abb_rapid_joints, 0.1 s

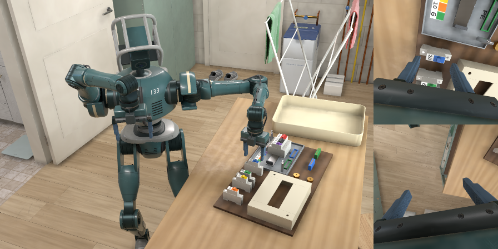R joints 136 1 -118 57 -39 97 -133, 485 -12 347, 0 0 -100, 0 100 0, 110. L joints 75 92 -70 110 92 -95 -17, 350 467 109, 0 0 -100, 57 82 0, 64. Torso joints 352. Base. Camera 1746 150 1173, -85 2 -53, 6 100 -5
T_ROB_R: MoveAbsJ [135.5,1.5,-118.0,57.0,-39.3,97.3,-132.9], vmax, fine, tool0;
T_ROB_R: g_MoveTo 110.0;
T_ROB_L: MoveAbsJ [75.1,92.0,-69.8,109.6,92.2,-94.8,-17.1], vmax, fine, tool0;
T_ROB_L: g_MoveTo 64.0;
Set_torso [351.9];
Set_base [0.0,0.0,0.0];

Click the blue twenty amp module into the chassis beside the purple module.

T_ROB_L: MoveAbsJ [72.7,92.3,-71.7,110.0,91.0,-90.8,-17.1], vmax, fine, tool0;
Set_base [0.0,-0.1,0.0];
